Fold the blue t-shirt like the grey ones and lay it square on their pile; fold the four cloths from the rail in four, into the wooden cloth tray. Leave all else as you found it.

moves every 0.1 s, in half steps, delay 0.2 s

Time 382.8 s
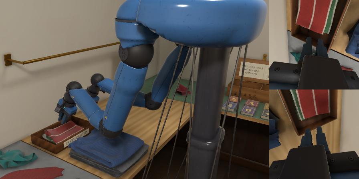C519 R433655594461588526426453548015e530622556 L410655558461588526574547452015e482622483

R534438534507500510500 L531438534505500512500
R537426540508500512500 L537424540507500513500
R537424542508500512500 L537422540508500512500
R534424542508500512500 L534422540508500512500
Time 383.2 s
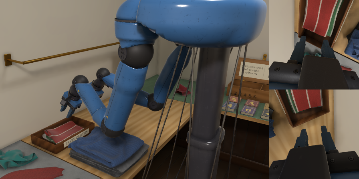C519 R439643600455584529429446546042e534624557 L415644564455584529571554454044e484622485

R530422541508500512500 L530422541508500512500
R528422539508500512500 L527422541508500512500
R525420542508500512500 L525422539508500512500
R525420542508500512500 L524420538508500512500
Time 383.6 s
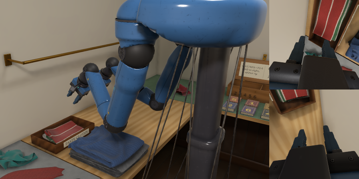C519 R446626609447578534435437542044e537624559 L423626573447578534566563458044e486620490

R525420542507500510500 L523418539507500510500
R522418542507500510500 L521418540507500510500
R521416540507500510500 L520418539507500510500
R520418539505500509500 L520418536505500509500
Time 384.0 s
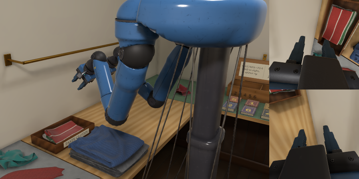C519 R452608619441571538440430538044e535623564 L428608581441571538560570462044e487616499

R520418539505500509500 L520416536507500510500
R520416539507500510500 L520416536507500510500
R520416539507500510500 L518416538507500510500
R517418539504500507500 L517418539504500507500
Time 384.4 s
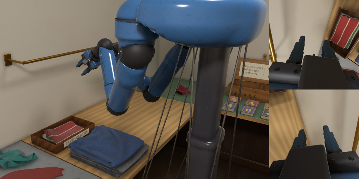C519 R456590628436565541446424535044e530618573 L432590590436565542554576465044e487609510

R513420540503502503500 L513422540501500504500
R502422544 L504422543
R492424548500500500500 L492424548
R487434545 L487432545
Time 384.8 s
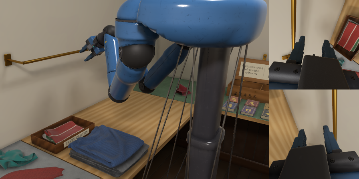C519 R460572636433561543449420533044e524610585 L435572598433560543551580467044e488598521

R489448538499500499500 L489448535499502499500
R493466522 L492468521
L497484508
hold
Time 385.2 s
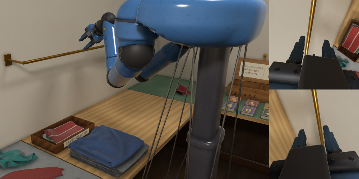C519 R457559646434561543448421533044e517597597 L433559607434561543551579466044e486584531

R500498497
hold
hold
hold
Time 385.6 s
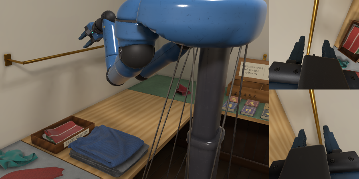C519 R457558646434561543449421533044e517596598 L433558608434561543551579466044e485582532

R499502501 L499502499
hold
hold
hold
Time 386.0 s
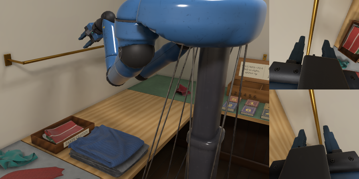C519 R457558646434561543449421533044e517596598 L433558608434561543551579466044e485582532

L500498500 B500499500
B500495500
B500490500
B500485500
B500479500
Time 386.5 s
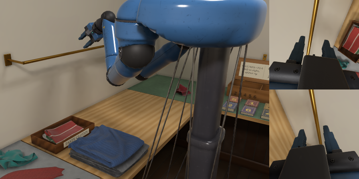C519 R457558647434561543448421533044e517596599 L433558609434561543551579466044e485582533

B500474501
B499470501
B499465500
B499461500
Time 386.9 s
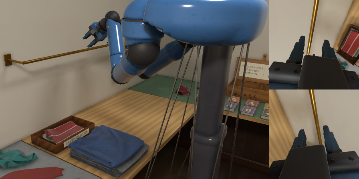C519 R462558655434561543448421533044e522596606 L438558617434561543551579466044e490582540

B500458501
L503500503 B500454501
B499451500
B499449500
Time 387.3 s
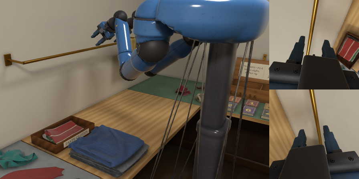C519 R472558670433561543448421533044e531596620 L448558631434561543551579466044e499582554

B500447500
B500444501
B499443501
B499443501
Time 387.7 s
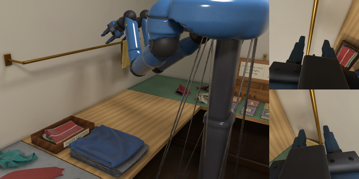C519 R485558689433561543448421533044e543596639 L461558651434561543551579466044e512582573

B499443500
B499443500
B499444501
B499446501
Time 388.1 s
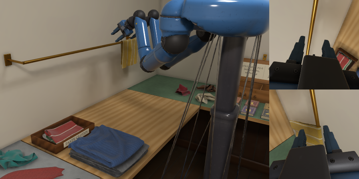C519 R499558711433561542448421533044e557596660 L475558672434561543551579466044e526582594

B499448500
B500450500
B500452501
B500455501
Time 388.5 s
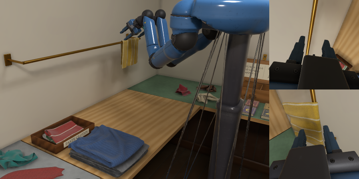C519 R512558731433561542448421533044e570596680 L488558692433561543551579466044e539582614

B499459500
B499463500
B499467500
B500472500
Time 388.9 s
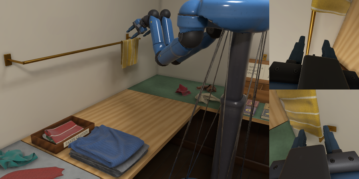C519 R522559747433561542448421533044e581596697 L498558709433561542551579466044e550582631

B500477500
B500482500
B500487500
B500492500
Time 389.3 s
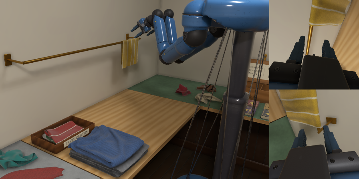C519 R529558757433561542448421533044e588596708 L505558718433561542551579467044e557582641

hold
hold
hold
hold
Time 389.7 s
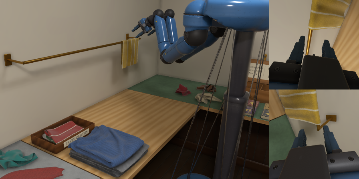C519 R530558759433561542448421533044e590596711 L506558721433561542551579466044e559582645

hold
hold
R497502508499500499490 L497502508499500499490
R488504514497500497500 L488504514497500497500
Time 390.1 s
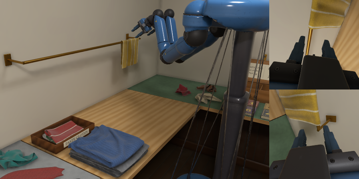C519 R530558758433561542448421533044e590596711 L506558720433561543551579467044e559582645

R481508520499500496500 L479508522497500494500
R475512526497500494500 L473514527497500494500
R475514529496500493500 L473516530497500494500
R476516527496502493500 L475518529497500494500
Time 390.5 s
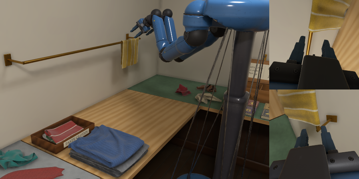C519 R527560762435564541446423534034e589594712 L503559724435564541554577465036e557579646

R476518525497502494500 L475516526497500494500
R476520522496500496500 L475518523496502493500
R477518519496500496500 L476520522497502494500
R477520519497500494500 L475520520499500496500
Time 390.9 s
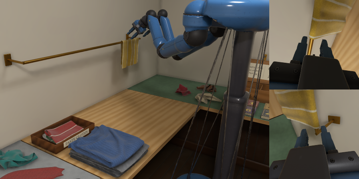C519 R521564769439568539442427537034e587591713 L497564731438568539557573463034e554574647

R474522519 L475524517497500497500
R474526516 L474524516
R475528515 L475528517
R478530515 L478530515
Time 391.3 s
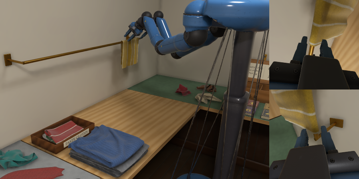C519 R515569773441571538440430538034e585589714 L491569735440571538559571461034e550569648

R483524511 L483524511
R488518508 L487516507
R494508503 L494508503
hold
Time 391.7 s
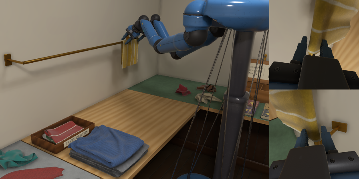C519 R511575776441571538440430538034e585589713 L486575738440571538559571461034e548567648

R501498499 L501498499
hold
hold
hold
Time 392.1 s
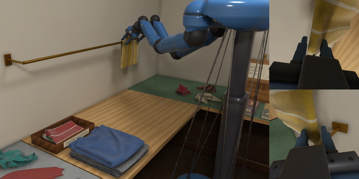C519 R510576776441571538440429538034e585590713 L486576738440571538559571461034e548567648

hold
R501498499 L501498499
hold
hold
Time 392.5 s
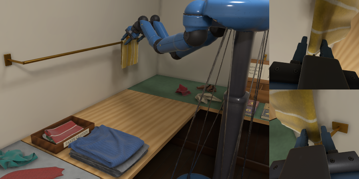C519 R510576776441571538440429538034e585590713 L486576738440571538559571461034e548567648

hold
R500500500500500500497 L500498500500500500497
hold
hold
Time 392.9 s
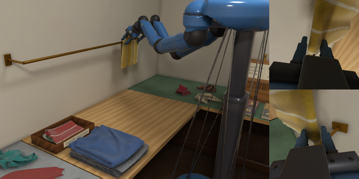C519 R510575776441571538440429538034e585590713 L486575738440571538559571461034e548567648

L501500499500500500497
R501498499500500500497
L500500500500500500497
R501498499500500500497
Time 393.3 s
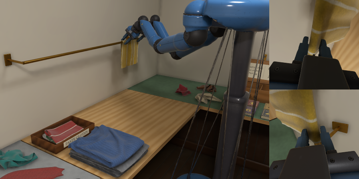C519 R510576776441571538440429538028e585590713 L486575738441571538559571461029e548567648

L499498499501500499497
R500500500500500500497
L501500499500500500497
R499500499500500500497
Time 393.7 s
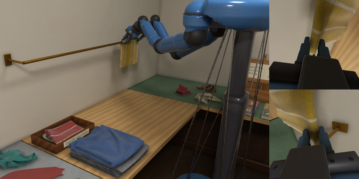C519 R511575776441571538440429538022e585590713 L486575738441571538560570462023e548567648

L500498500500500500497
R501500499500500500497 L500500500
L500500500500500500497
R500502500500500500497
